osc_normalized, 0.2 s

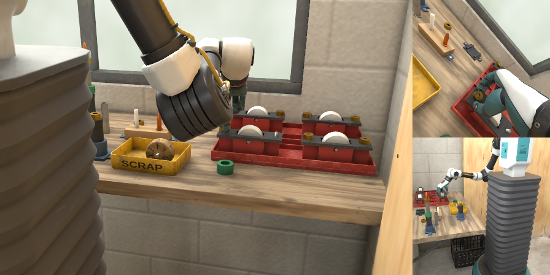R 455 -356 85, 0 -1 -100, 98 18 -1, 30, tips 15 24 124, 24 69 125, 6 70 125, -10 41 65, -22 40 58. Base. Camera -547 -434 406, 93 12 -34, 13 -99 1

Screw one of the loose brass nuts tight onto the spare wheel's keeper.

[-0.004, 0.002, -0.001, 0.001, 0.004, 0.578, 0.38, 0.000, 0.000, 0.000, 0.000, 0.000, 0.000, 0.000, 0.000, 0.000, 0.000, 0.000, 0.000, 0.000, 0.000, 0.000, 0.000, 0.000, 0.000]
